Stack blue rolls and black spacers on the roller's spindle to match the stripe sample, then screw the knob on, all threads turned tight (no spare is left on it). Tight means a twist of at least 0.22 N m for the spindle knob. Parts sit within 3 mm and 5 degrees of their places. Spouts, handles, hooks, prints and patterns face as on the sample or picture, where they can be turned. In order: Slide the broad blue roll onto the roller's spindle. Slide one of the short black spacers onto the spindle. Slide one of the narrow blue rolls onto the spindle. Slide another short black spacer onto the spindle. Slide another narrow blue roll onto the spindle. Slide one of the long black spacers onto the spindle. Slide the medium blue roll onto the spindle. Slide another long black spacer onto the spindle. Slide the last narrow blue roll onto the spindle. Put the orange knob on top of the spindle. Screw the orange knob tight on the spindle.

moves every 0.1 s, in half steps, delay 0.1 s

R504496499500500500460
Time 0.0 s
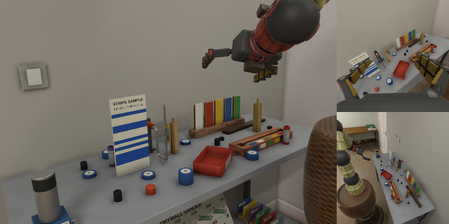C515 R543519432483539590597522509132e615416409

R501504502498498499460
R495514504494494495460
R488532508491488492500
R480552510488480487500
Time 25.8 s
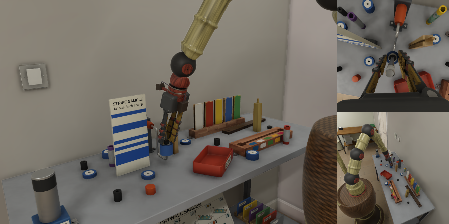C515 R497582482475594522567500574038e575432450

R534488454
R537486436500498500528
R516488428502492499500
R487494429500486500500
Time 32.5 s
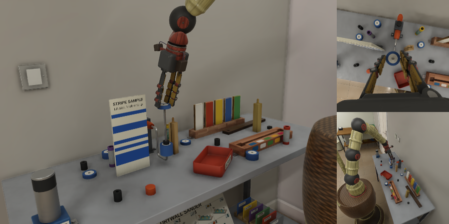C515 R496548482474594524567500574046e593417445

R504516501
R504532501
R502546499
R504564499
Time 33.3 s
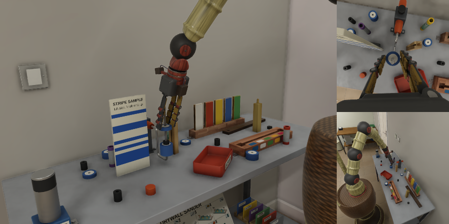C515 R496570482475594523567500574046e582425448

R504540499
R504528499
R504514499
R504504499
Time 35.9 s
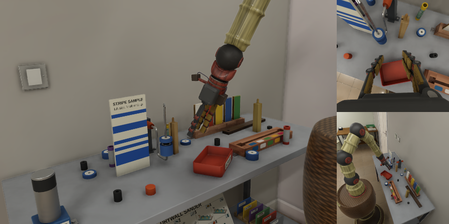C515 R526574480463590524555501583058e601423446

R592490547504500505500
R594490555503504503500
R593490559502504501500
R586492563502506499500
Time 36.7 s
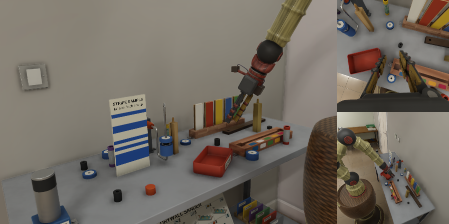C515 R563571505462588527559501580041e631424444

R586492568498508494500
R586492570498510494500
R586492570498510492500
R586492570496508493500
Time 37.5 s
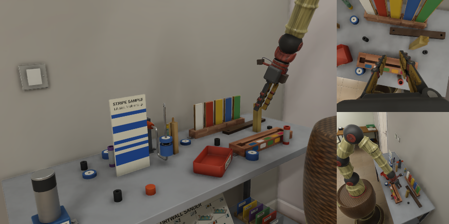C515 R602569537472593525569501573041e636416466

R579512572498504492500
R575520575498508494500
R569530575499514496500
R560546572501516498500
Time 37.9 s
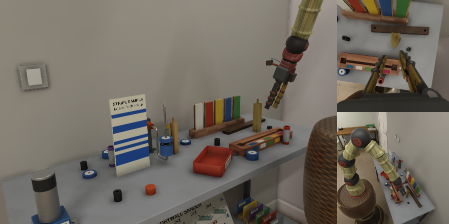C515 R618573553476594524573501569041e641420481

R546560568501516498500
R530568556501514498500
R514568546502510499500
R501560531
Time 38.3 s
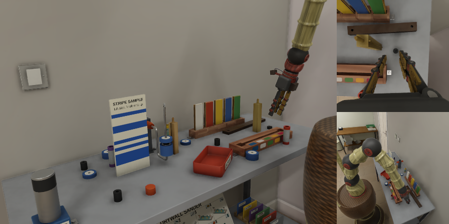C515 R626588566479594525579501561041e643432496

R494548521504502499500
R493532511
R495518504
R496508501
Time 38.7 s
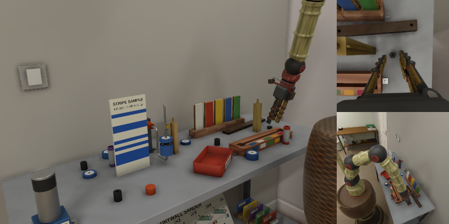C515 R625596570479594527579500561041e643438501

hold
hold
hold
hold
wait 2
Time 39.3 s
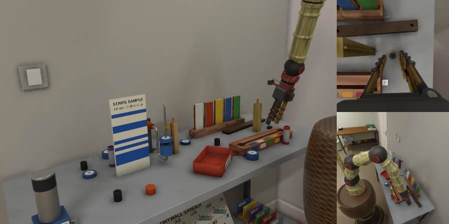C515 R625596570479594527579500561041e642439501

R496498495
hold
hold
hold
R499502498
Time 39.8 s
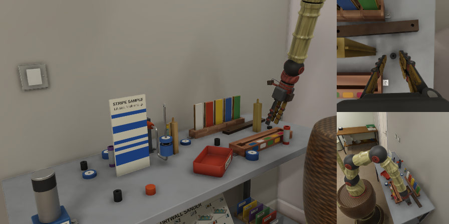C515 R624597570480594527579500561041e642439501

R496510499
R494518502
R494520502500500500476
R494514502
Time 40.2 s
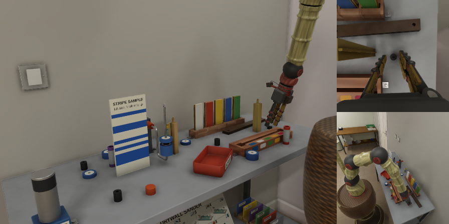C515 R623600571479594527579500561041e641443503

R498508499
R500500500
hold
hold
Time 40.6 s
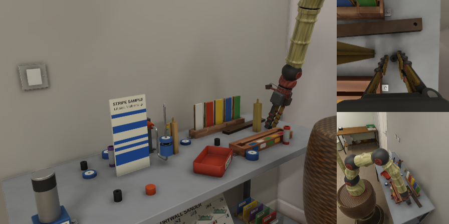C515 R623602571479594527579500561025e641444504

hold
hold
hold
R502484493
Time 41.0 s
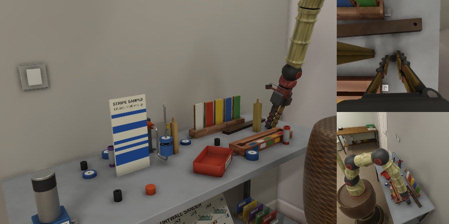C515 R623602571479594527579500561023e641444504

R505468488
R508440479
R509420468500498500500
R503402463500496500500
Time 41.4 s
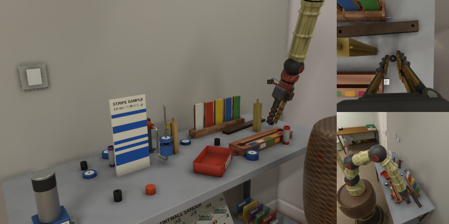C515 R624590568479594528579499561023e642434497

R497398455498494501500
R485400450498490501500
R471406446498486501500
R455412443498484499500
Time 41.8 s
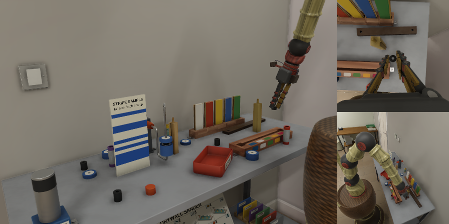C515 R622572559478594527576500565023e643421485

R444420440498482501500
R431432439504486505500
R421442439507492510500
R414452438510496514500
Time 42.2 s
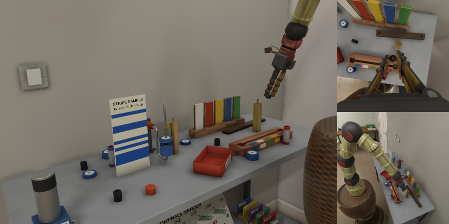C515 R607555545473593527569499573023e640410461

R408462440514496517500
R405474441514494517500
R401478444514494519500
R401482444514494519500
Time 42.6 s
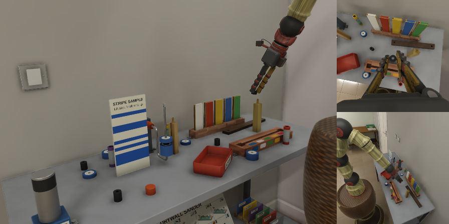C515 R587549533462586535567499574023e639410446

R401482444512494517500
R401482444511494515500
R402484446510494514500
R402484446508494512500
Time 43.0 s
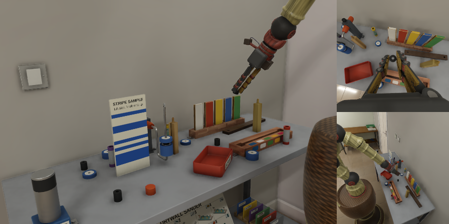C515 R568546522453579541565499576023e642415437

R402484446505496509500
R402484446502496506500
R402484446
R402484446498498499500
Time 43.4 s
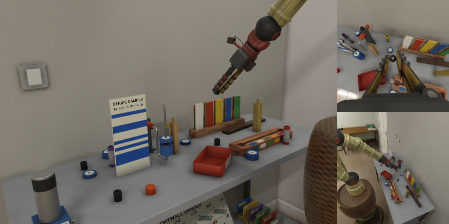C515 R547543510449575542563499578023e643421433

R406486447494498494500
R419486454491500492500e429468528
R434490462489500491500
R441486464489500491500e439482519
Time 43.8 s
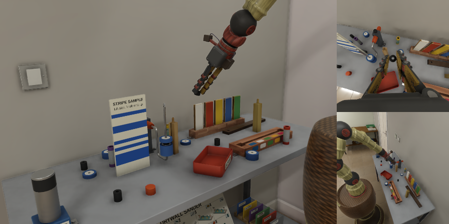C515 R527541500453579539563499578023e630415439

R435492459487502485500
R423488453484502482500e421502514
R418494450481502481500
R420496451482504482500
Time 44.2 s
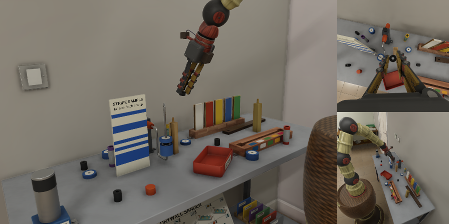C515 R509539489466589530564499576023e611413442

R433500458486504488500
R450504467489504491500
R471508482493502496500
R489510491496502499500
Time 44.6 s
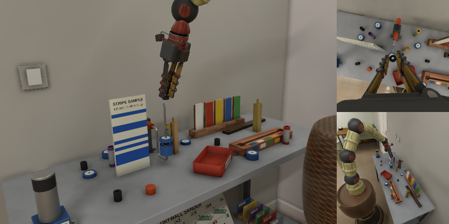C515 R496541482475594523567499575023e599417443

R499506498
R502500499
hold
hold
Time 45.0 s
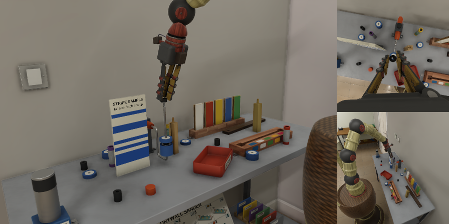C515 R496542482475594523567500574023e598418443

hold
hold
R505496503
R507496504
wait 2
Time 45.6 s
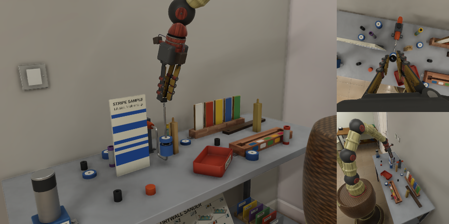C515 R496542482475594523567500574023e598418444

hold
hold
R502498499
R502500499
R502504499
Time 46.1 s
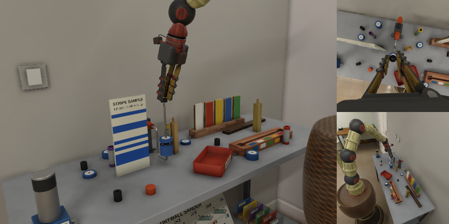C515 R496543482475594523567500574023e598418444

R502506501
R504508501
R504508499
R504510499
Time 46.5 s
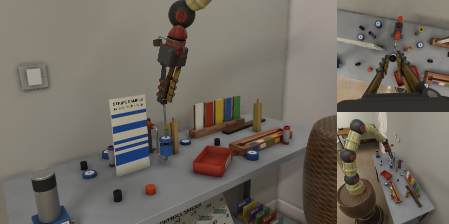C515 R496545482475594523567500574023e597419444

R504508499
R504508501
R504508501
R504506499
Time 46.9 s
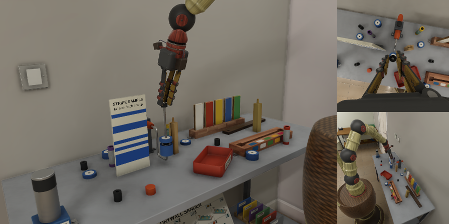C515 R496547482475594523567500574023e595420444

R502502499
hold
hold
R504502501
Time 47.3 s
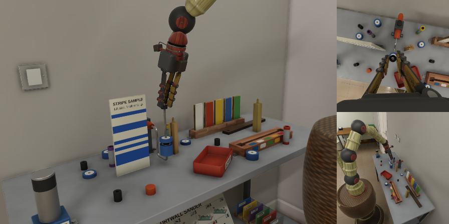C515 R496548482475594523567500574023e595420444

R504510501
R504528499
R502542499
R502558499
